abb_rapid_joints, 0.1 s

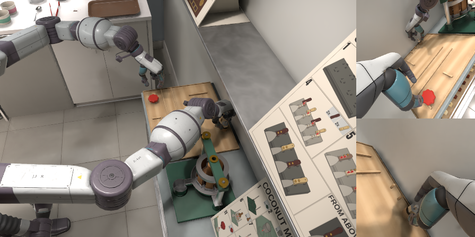R joints 110 15 -88 57 55 -41 24, 1036 38 62, 26 -4 -96, 85 49 21, 22, tips 21 28 153, 22 87 155, 8 55 93. L joints 90 62 -57 109 70 -65 17, 749 287 123, 0 0 -100, -90 43 0, 23, tips 22 -28 153, 22 -88 155, 9 -55 93. Torso joints 418. Base. Camera 633 -705 1027, 16 63 -76, 98 -22 2
T_ROB_R: MoveAbsJ [109.7,14.8,-87.5,57.5,55.2,-41.0,24.0], vmax, fine, tool0;
T_ROB_R: g_MoveTo 22.3;
T_ROB_R: Set_thumb [20.7,28.4,152.8];
T_ROB_R: Set_index [22.5,87.5,154.7];
T_ROB_R: Set_middle [8.1,54.7,92.9];
T_ROB_L: MoveAbsJ [90.4,62.1,-57.0,108.6,69.6,-65.3,17.3], vmax, fine, tool0;
T_ROB_L: g_MoveTo 23.2;
T_ROB_L: Set_thumb [21.5,-27.9,152.9];
T_ROB_L: Set_index [22.1,-88.4,154.8];
T_ROB_L: Set_middle [8.6,-54.6,92.6];
Set_torso [417.9];
Set_base [0.0,0.0,0.0];

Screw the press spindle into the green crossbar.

T_ROB_R: MoveAbsJ [109.8,14.8,-88.8,57.3,55.5,-40.2,24.6], vmax, fine, tool0;
T_ROB_R: Set_thumb [20.9,28.4,152.8];
T_ROB_R: Set_index [22.8,87.7,154.7];
T_ROB_R: Set_middle [8.0,54.7,93.0];
T_ROB_L: MoveAbsJ [90.3,62.1,-57.0,108.6,69.5,-65.2,17.4], vmax, fine, tool0;
T_ROB_L: g_MoveTo 23.4;
T_ROB_L: Set_thumb [22.1,-27.7,152.9];
T_ROB_L: Set_index [21.9,-88.1,154.7];
T_ROB_L: Set_middle [8.5,-54.7,92.3];
Set_torso [418.7];
Set_base [0.0,-0.1,0.0];
